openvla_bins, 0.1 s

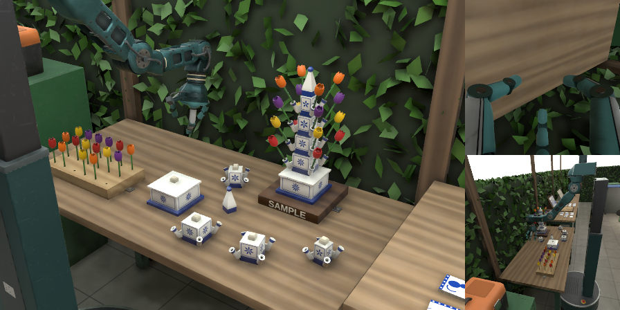R -147 -118 1743, -21 65 73, -11 -76 65, 80, tips 0 -49 152, 42 24 153, -42 24 153. Base. Camera 836, -1 -89 -45

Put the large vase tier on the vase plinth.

135 136 113 132 122 122 139 128 128 128 128 128 128 128 128 128 128 128 128
